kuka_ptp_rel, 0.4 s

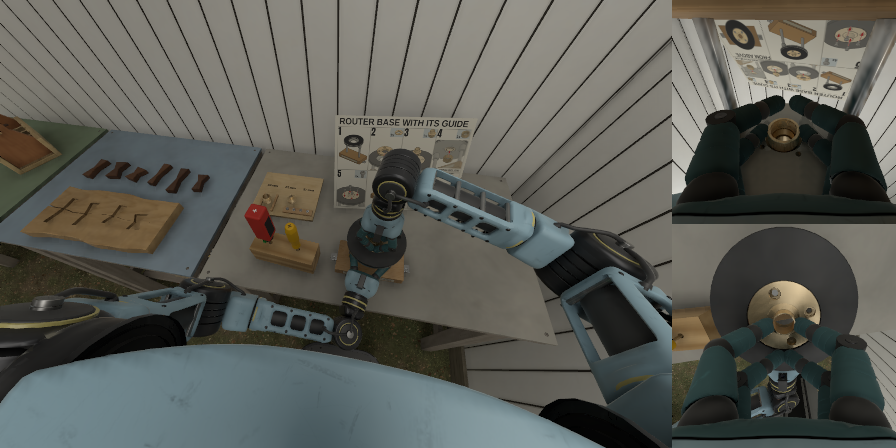R joints 63 25 -74 109 -112 101 -1, 393 -38 169, 0 1 -100, -19 -98 -1, 16, tips 18 -16 131, 19 16 131, -19 6 128, -19 -6 128. L joints 23 17 -96 90 -78 -79 19, 407 -40 110, 97 -21 11, 21 98 0, 3, tips 18 12 127, 19 -7 126, -19 -24 131, -19 24 131. Torso joints 815. Base. Head 10 57. Camera 121 12 651, 53 10 -84, 17 -98 0

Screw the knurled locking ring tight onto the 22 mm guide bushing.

R: PTP_REL {A1 0.14, A2 -2.74, A3 0.56, A4 -3.84, A5 -0.84, A6 0.40, A7 44.68}
R: GRIP(0.8)
L: GRIP(3.3)
